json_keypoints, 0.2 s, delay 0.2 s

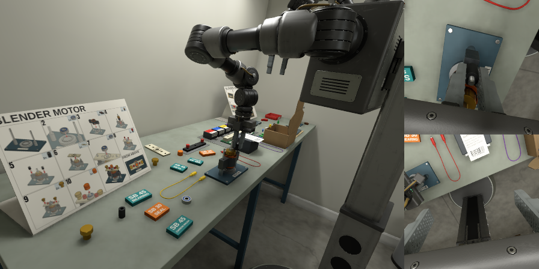R 376 -94 429, 0 0 -100, 0 -100 0, 110. L 361 124 111, -1 0 -100, -98 -19 1, 16. Base. Camera -152 878 447, 66 -68 -32, -68 -72 11
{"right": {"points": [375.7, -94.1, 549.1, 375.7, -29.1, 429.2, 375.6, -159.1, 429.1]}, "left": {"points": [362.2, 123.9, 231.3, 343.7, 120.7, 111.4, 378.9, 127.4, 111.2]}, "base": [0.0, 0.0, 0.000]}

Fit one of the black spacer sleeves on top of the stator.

{"right": {"points": [375.6, -94.2, 549.2, 375.6, -29.2, 429.2, 375.5, -159.2, 429.2]}, "left": {"points": [362.0, 124.3, 220.6, 351.1, 122.2, 100.7, 371.2, 126.0, 100.5]}, "base": [0.0, 0.0, -0.001]}
